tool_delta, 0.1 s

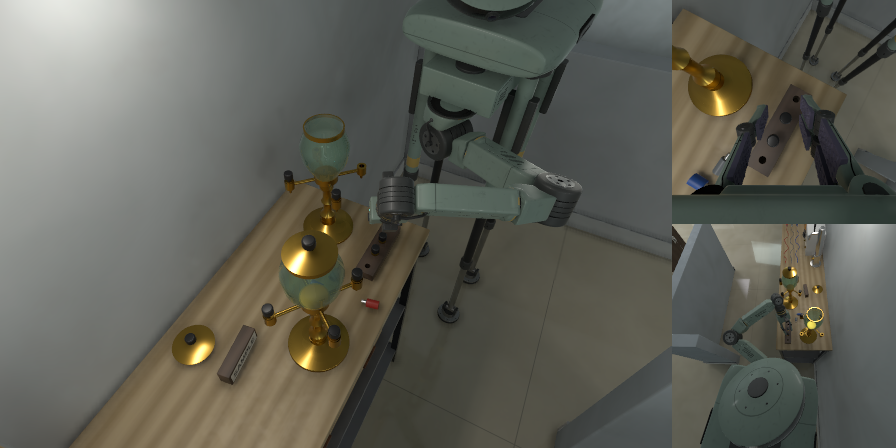R 106 808 705, -1 85 52, 100 0 1, 41. Base. Camera 922, -1 76 65, 100 1 0

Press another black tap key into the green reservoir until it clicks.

R493503517499501501500 B500500500
